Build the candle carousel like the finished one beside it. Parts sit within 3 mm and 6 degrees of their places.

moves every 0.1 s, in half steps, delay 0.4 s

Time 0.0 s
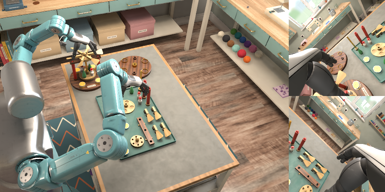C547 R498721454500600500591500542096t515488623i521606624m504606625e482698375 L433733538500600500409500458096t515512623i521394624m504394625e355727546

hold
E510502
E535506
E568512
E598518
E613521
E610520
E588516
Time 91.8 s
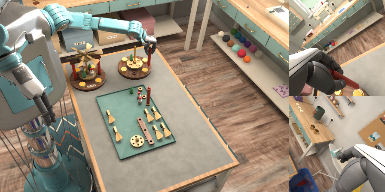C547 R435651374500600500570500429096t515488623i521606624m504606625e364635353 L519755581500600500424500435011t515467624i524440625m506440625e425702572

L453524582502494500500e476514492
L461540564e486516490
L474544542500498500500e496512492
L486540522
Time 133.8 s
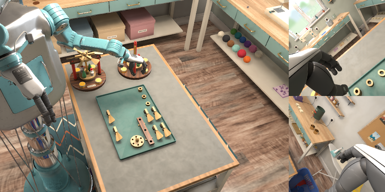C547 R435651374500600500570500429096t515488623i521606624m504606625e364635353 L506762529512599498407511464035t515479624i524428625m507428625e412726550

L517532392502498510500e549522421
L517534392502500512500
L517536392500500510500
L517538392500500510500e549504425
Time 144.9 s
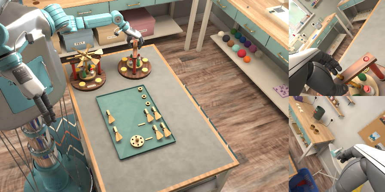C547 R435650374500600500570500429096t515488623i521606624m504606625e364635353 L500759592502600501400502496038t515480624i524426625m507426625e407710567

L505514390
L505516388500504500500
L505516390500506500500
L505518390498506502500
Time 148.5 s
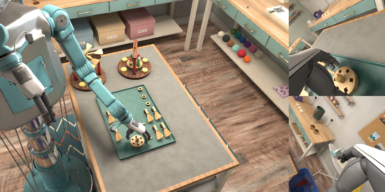C547 R435651374500600500570500429096t515488623i521606624m504606625e364635353 L505797447500600500401500517075t515498624i524407625m506408625e436734508

L500500500
hold
Lt500496500i500505500m500505500
hold
Li500505500m500505500
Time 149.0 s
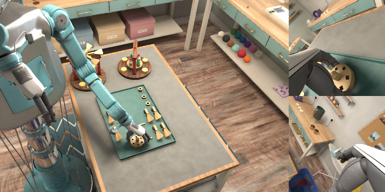C547 R435651374500600500570500429096t515488623i521606624m504606625e364635353 L506799447500600500401500517072t515497625i524409625m506409625e437734508

Lt500501500i499500500m500505500
Lt500497500i500501500m500501500
Lt500491500i500503500m500503499
Lt501485500i500506500m500504499
Lm500506499
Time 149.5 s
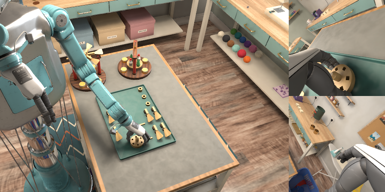C547 R435651374500600500570500429096t515488623i521606624m504606625e364635353 L506799447500600500401500517066t515495625i524413625m506414626e437734508

Lt501487499i499508500m500507499
hold
L500498500
L500496500
L502488504
L504474512
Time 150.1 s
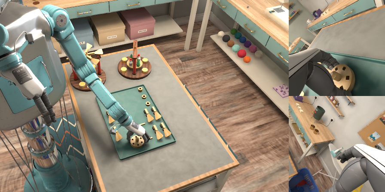C547 R435651374500600500570500429096t515488623i521606624m504606625e364635353 L506799447500600500401500517064t515493624i524414625m506414625e437734508

L512460532
L523452560
L533452584500502500500
L537454594500504500500
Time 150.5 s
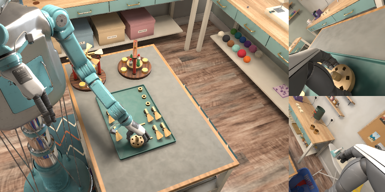C547 R435651374500600500570500429096t515488623i521606624m504606625e364635353 L506797448500600500401500516064t515493624i524414625m506414625e437734509

L537458598500504500500
L537462598500504500500e521466586
L537464600500506500500e521460584
L537464600e519456580
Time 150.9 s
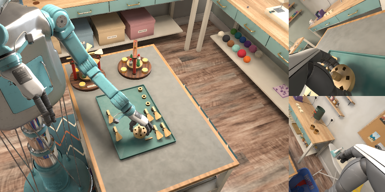C547 R435651374500600500570500429096t515488623i521606624m504606625e364635353 L511788461500600500402500517064t515493624i524414626m506414625e439732523

L537464600500504502500e515454574
L537466600500506500500e515450570
L535466602502506500500
L531466604502504500500
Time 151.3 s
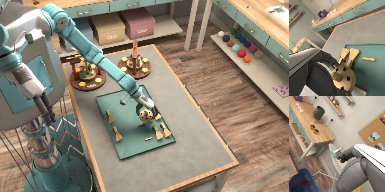C547 R435651374500600500570500429096t515488623i521606624m504606625e364635353 L520779484500600500402500521064t515493624i524415626m506414625e443724541

L525466604500504500500
L519466606500504500500
L511464606500506500500
L503462604500506500500
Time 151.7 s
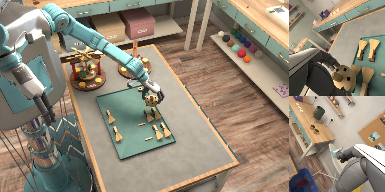C547 R435651374500600500570500429096t515488623i521606624m504606625e364635353 L526772503500600500403500525064t515493624i524415626m506414625e445713555

L493462604
L485464604502504500500
L475464602502506502500
L467464600500506502500e446492523
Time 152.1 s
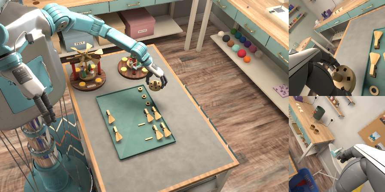C547 R435651374500600500570500429096t515488623i521606624m504606625e364635353 L529764528500600500404500529064t515493624i524415626m506414625e443700567

L463464598500504500500e438512513
L459466598500504500500e442524503
L457466598502506500500e452516503
L459468598502506500500e462516498
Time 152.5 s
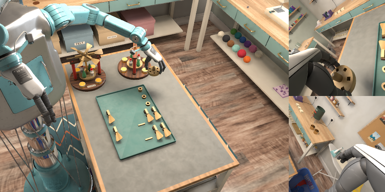C547 R435651374500600500570500429096t515488623i521606624m504606625e364635353 L525756549500600500405500533064t515493624i524415626m506414625e434693575

L459470600502504500500t500487500e472508500
L459470598500504500500e482504500
L459474592500504502500e490502500
L463482582
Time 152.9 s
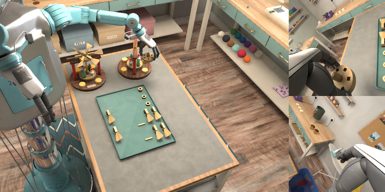C547 R435651374500600500570500429096t515488623i521606624m504606625e364635353 L516749570500600500407500536064t515493624i524415626m506414625e423697575

L473492566
L482502544
L490506524
L496504510
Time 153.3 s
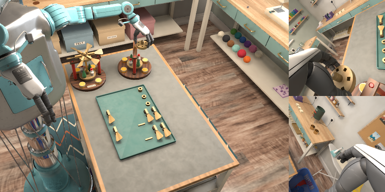C547 R435651374500600500570500429096t515488623i521606624m504606625e364635353 L507743589500600499408500538064t515493625i524415626m506414625e420698575

hold
hold
L486512496500502500500
L472526492
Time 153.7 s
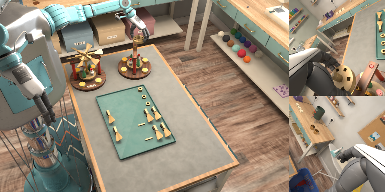C547 R435651374500600500570500429096t515488623i521606624m504606625e364635353 L505744595500600500408500538064t515493625i524415626m506414625e421697576

L472536492498502500500
L482536496496502500500
L494530498
L498524500
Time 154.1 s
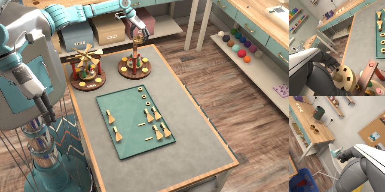C547 R435651374500600500570500429096t515488623i521606624m504606625e364635353 L503746595500600500408500539064t515493625i524415626m506414625e418698575

L500518500
L500514500
L500508500
hold
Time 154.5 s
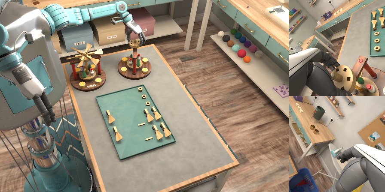C547 R435651374500600500570500429096t515488623i521606624m504606625e364635353 L500752594500600498408501540064t515493625i524415626m506414625e417701574

hold
hold
L500508500
L500516500
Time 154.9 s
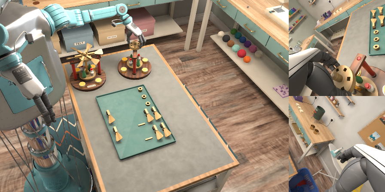C547 R435651374500600500570500429096t515488623i521606624m504606625e364635353 L500755594500600498408500540064t515493625i524415626m506414625e418702573

L500514500
hold
hold
hold
Lt500493500i500503500m500503500
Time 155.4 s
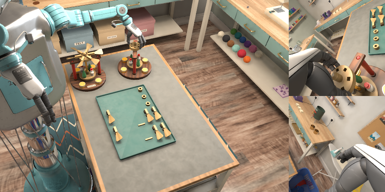C547 R435651374500600500570500429096t515488623i521606624m504606625e364635353 L500757594500600498408500540064t515493625i524415626m506414625e418703573

Lt501500500i500501500m500501500
Lt500501500i500499500m500499500
Lt500501500i500498500m500498500
Lt500502500i500497500m500497500
Lt500502500i500497500m500497500
Lt500504500i500496500m500496500
Lt500503500
Li500497500
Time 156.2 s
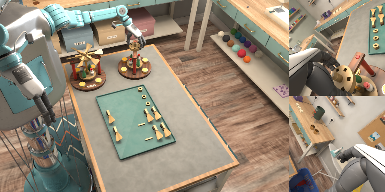C547 R435651374500600500570500429096t515488623i521606624m504606625e364635353 L500757594500600498408500540072t515497624i524410626m506410625e418703573

hold
L500490498
L502468494
L508458476
L515462448500496500500
L523482422500488500500t500495500i500505500m500506500
L529504402500480500500t500489500i500510500m500511500
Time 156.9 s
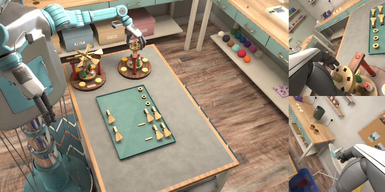C547 R435651374500600500570500429096t515488623i521606624m504606625e364635353 L500756594500600498408500540076t515499624i524408626m506408625e417702573

L533520394500474500500t500489500i500511500m500512500
L533530392500470500500t500489500i500511500m500512500
L533536394500470500500t500490500i500512500m500512500
L533540394500470500500t500490500i500512500m500512500
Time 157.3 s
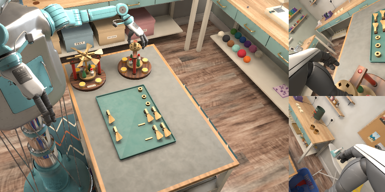C547 R435651374500600500570500429096t515488623i521606624m504606625e364635353 L504750582500600499406500534071t515497625i524410626m506411625e414704572

L533540394500470500500t500491500i500512500m500510500
L533540394500470500500t500490500i500506500m500505500
L533540396500470500500t500500499i500502500m500501500
L533540396500470498500t500495499i499504499m500504499
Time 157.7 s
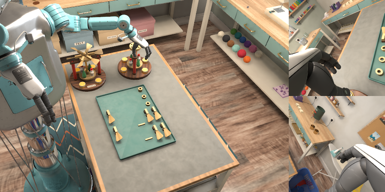C547 R435651374500600500570500429096t515488623i521606624m504606625e364635353 L510756559499600500401500514043t515484625i524425626m506426625e416712566

L533540398500470498500t500497500i500502500m500501500
L533540398500470500500t500496500i500503500
L533542398500472500500t500493499i500504499m500503499
L531544398502472500500t499500500i500500499m501500500
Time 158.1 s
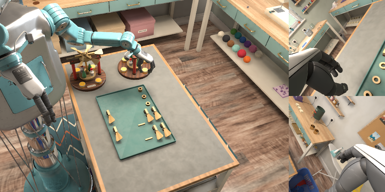C547 R435651374500600500570499429096t515488623i521606624m504606625e364635353 L517765537499600499400499493028t515476624i524433626m506433625e424724552

L529546404502478500500t500500501i500498500
L525544414500486500500t500502501i500497501m500498501
L519542436500492498500
L512536462
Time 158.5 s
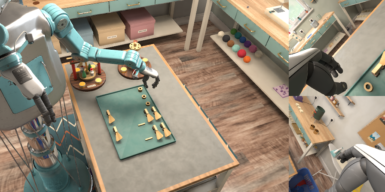C547 R435651374500600499570499429096t515488623i521606624m504606625e364635353 L525775513500600500405500469018t515470624i524438625m506436624e433732531

L506524482
L502510494500500500500
hold
hold
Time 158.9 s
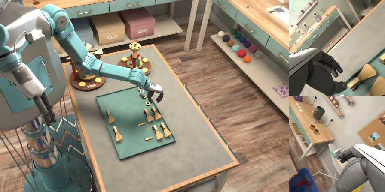C547 R435651374500600500570500429096t515488623i521606624m504606625e364635353 L529784499500600500407500462022t515472625i524434626m506435625e438733517

L500516502
L500532502
L500544500
L500544500t500497500i500503500m500503500
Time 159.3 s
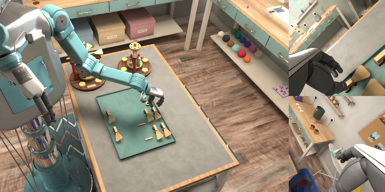C547 R435651374500600500570500429096t515488623i521606624m504606625e364635353 L530785498500600500407500462022t515472625i524434626m506435625e439733517

L500536500t500495499i500503499m500502499
L500524500t500497500i500503500m500502500
L498512500t500497499m500501499
Lt500494498i500503499m500503499
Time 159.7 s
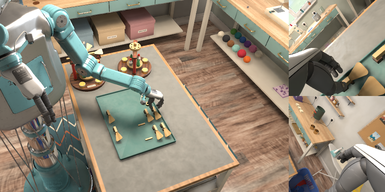C547 R435651374500600500570500429096t515488623i521606624m504606625e364635353 L529792498500600500407500462022t515472625i524435626m506435625e439733515

Lt500501500i500501500m500501500
Li500499500
hold
Lt500501500i500501500m500501500
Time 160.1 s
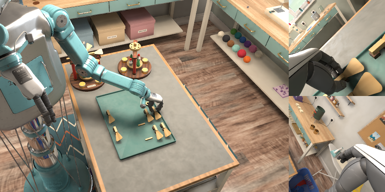C547 R435651374500600500570500429096t515488623i521606624m504606625e364635353 L529796498500600500407500462014t515467624i524438625m506438624e439733515

Lt500496500i500505500m500504500
hold
Li500505500m500504500
Lt500501500i500502500m500502500
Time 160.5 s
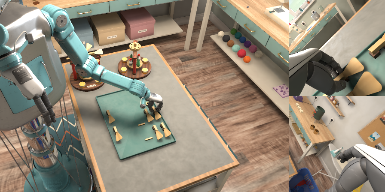C547 R435651374500600500570500429096t515488623i521606624m504606625e364635353 L529796498500600500407500462016t515469624i524438625m506438625e439733515

Lt500497499i499502499m500501499
L500502500t501492498i499503499m500502499
hold
Lt501492498i500503499m500503499
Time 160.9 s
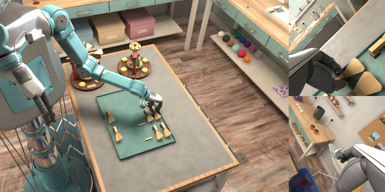C547 R435651374500600500570500429096t515488623i521606624m504606625e364635353 L529796498500600500407500462010t515467624i524442626m506441625e439733515

Li499504499m500504499
hold
L500498500
L500496500
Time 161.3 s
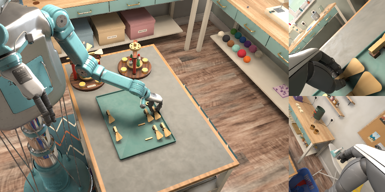C547 R435651374500600500570500429096t515488623i521606624m504606625e364635353 L529796498500600500407500462008t515465624i524442626m506441625e439733515

L500486500
L500472502
L496456516
L488444534500502500500
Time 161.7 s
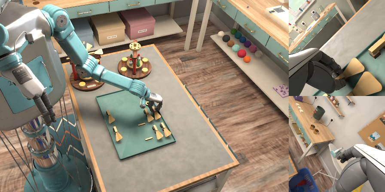C547 R435651374500600500570500429096t515488623i521606624m504606625e364635353 L529795498500600500407500462008t515465624i523442626m506442625e439733515

L479438558500504500500
L473436578500508500500
L469440590500512500500
L469444594500514500500
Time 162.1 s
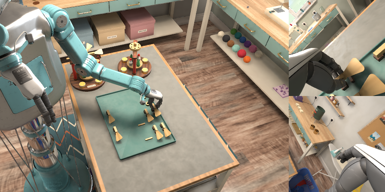C547 R435651374500600500570500429096t515488623i521606624m504606625e364635353 L528786503500600500407500463008t515465624i523442626m506442625e437734519

L467448594500514502500
L467450594500514502500e463464588
L467450594500516500500
L467450596500516500500
